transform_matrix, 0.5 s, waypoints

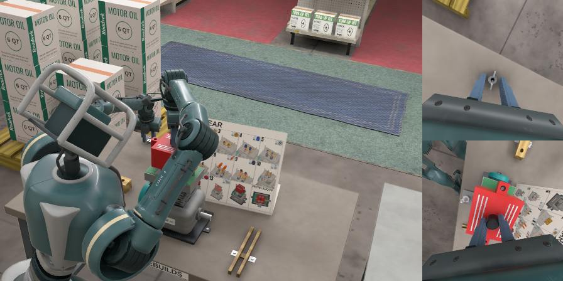R 397 93 334, 0 0 -100, 50 87 1, 26. L 578 565 18, 15 14 -98, 69 -73 0, 30. Base. Camera -318 -991 1165, 52 66 -54, 80 -60 5
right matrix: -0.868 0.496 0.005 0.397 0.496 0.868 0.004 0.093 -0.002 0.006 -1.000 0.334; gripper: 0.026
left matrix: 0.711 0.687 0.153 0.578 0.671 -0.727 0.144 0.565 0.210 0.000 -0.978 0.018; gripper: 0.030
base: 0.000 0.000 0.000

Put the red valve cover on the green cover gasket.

right matrix: -0.868 0.496 0.003 0.397 0.496 0.868 0.004 0.093 -0.001 0.005 -1.000 0.307; gripper: 0.000
left matrix: 0.710 0.687 0.154 0.577 0.672 -0.726 0.146 0.566 0.212 0.000 -0.977 0.019
